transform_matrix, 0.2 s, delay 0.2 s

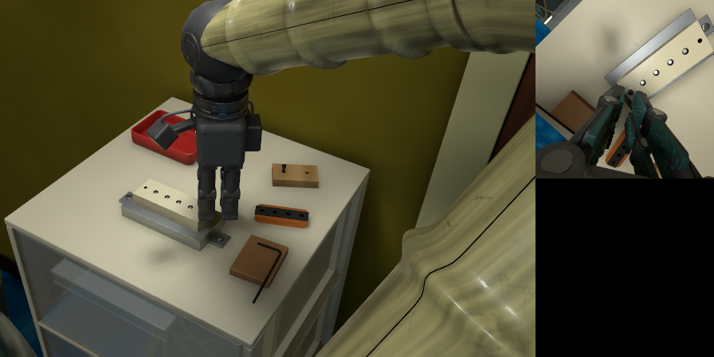R 510 -24 935, 0 1 -100, 82 58 0, 13. Camera 15 -325 1446, 71 33 -63, 47 -88 7
matrix: -0.576 0.818 0.002 0.510 0.818 0.576 0.005 -0.024 0.003 0.005 -1.000 0.935; gripper: 0.013

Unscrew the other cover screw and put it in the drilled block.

matrix: 0.220 0.975 0.005 0.494 0.975 -0.220 0.006 -0.027 0.007 0.003 -1.000 0.934; gripper: 0.000
